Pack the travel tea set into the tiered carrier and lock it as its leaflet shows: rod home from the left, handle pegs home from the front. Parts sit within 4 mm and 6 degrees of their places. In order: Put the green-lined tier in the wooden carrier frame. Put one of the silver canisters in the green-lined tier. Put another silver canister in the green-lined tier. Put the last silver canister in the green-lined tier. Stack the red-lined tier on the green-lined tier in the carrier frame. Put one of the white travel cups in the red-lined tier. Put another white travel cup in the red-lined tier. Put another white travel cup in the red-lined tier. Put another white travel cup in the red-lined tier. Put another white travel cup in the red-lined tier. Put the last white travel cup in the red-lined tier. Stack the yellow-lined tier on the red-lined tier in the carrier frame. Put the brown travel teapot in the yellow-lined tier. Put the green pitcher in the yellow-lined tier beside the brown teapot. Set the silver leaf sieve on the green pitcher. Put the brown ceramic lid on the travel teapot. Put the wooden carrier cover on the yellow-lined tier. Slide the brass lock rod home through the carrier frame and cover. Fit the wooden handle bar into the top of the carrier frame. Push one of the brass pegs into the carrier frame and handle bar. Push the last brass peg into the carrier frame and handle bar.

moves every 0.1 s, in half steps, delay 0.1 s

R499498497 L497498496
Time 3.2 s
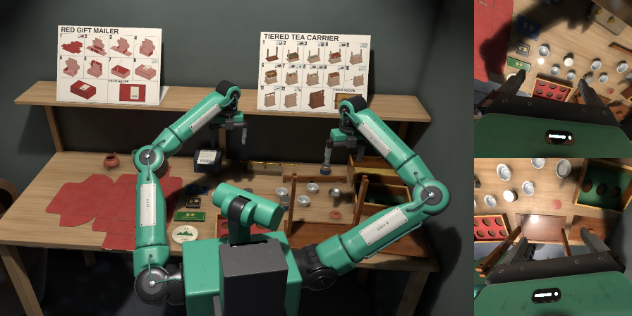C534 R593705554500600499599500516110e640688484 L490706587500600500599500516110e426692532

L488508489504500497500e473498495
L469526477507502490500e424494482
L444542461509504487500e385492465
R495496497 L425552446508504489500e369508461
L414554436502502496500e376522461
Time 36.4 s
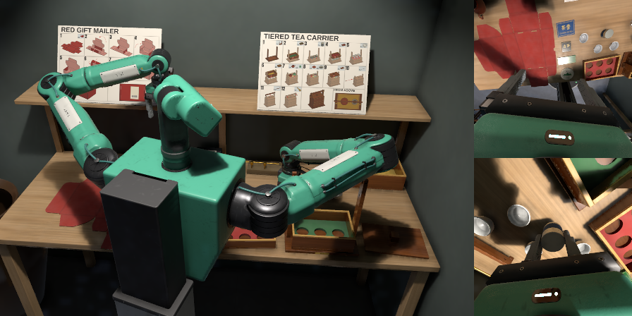C534 R553752565497600498445497417043e605661500 L433676579501600500593499463110e343645572

R565432433493496501500
R567448418495496502500
R563466404495498502500e535496392
R552498399494500499500e528506401
R543528398495502497500e521522409
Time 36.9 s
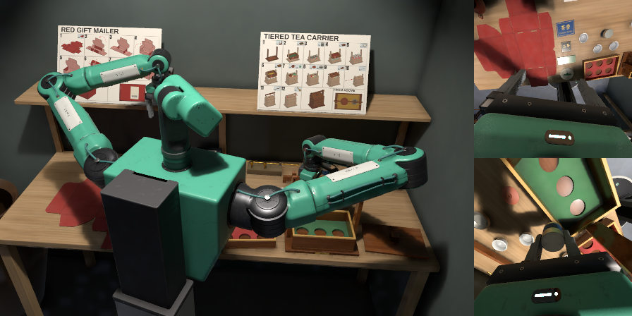C534 R568743544496600494446493416043e615658473 L433676579501600500593499464110e343645572

R537556411498504495500e520552416
R535568430505506496500
R528560452508504498500
R522542467509502500500
R511518483e502522471
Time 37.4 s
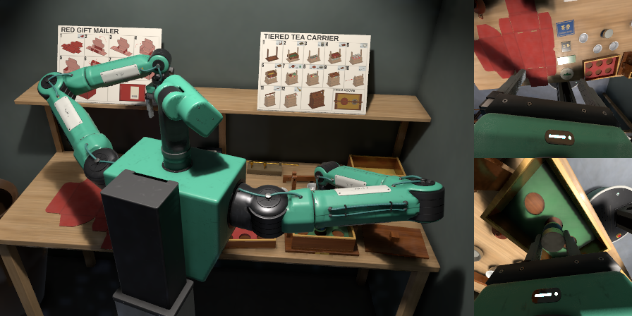C534 R577758527498600498443498418043e618669453 L433676579501600500593500464110e343645572

R503506495e501514489
Re501504503
hold
hold
hold
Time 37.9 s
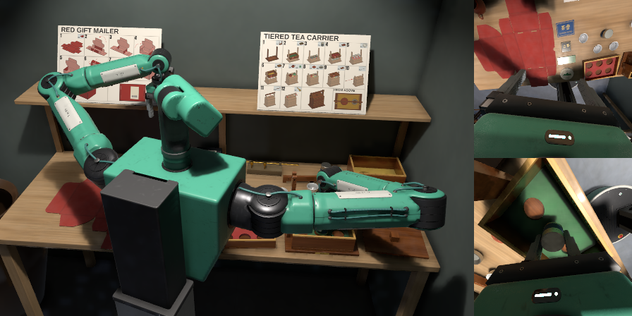C534 R577759527498600498443498418043e618671452 L433676579501600500593500463110e343645572

hold
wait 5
R496498500
R493500501501502498500
R493504501
R494508499502500501500
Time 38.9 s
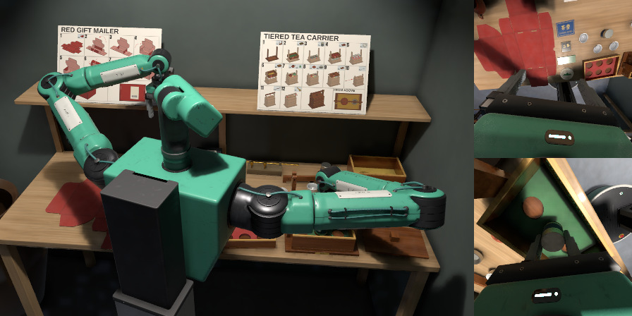C534 R576759528499600499443498418043e618671453 L433676579501600500593500464110e343645572

R496508498
R499508497
R498508499
R498510499
R498506499
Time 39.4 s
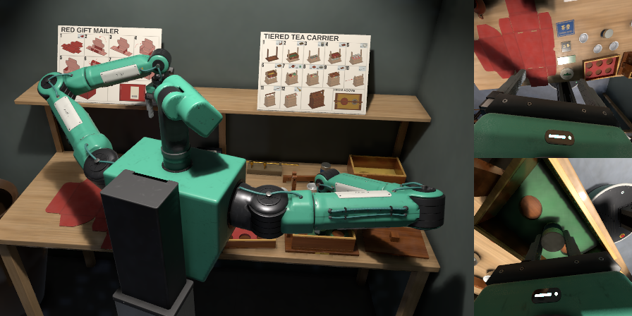C534 R575762528498600499443498418043e618672453 L433676579501600500593500463110e343645572

hold
hold
R499500497501500498515
hold
hold
hold
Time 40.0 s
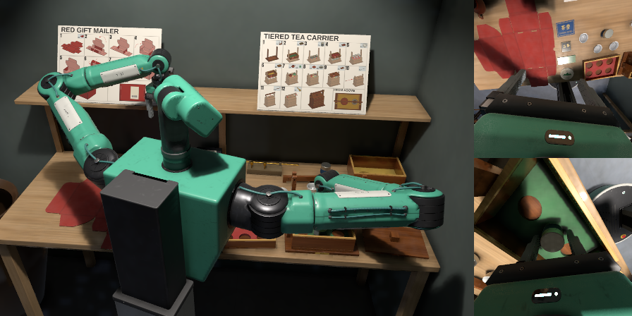C534 R575763528499600499443499418058e618672453 L433676579501600500593500464110e343645572

R500484500
R500456500
R502436513501496498500e499478497
R508430536503488495500e499470520
R516448568505478487512
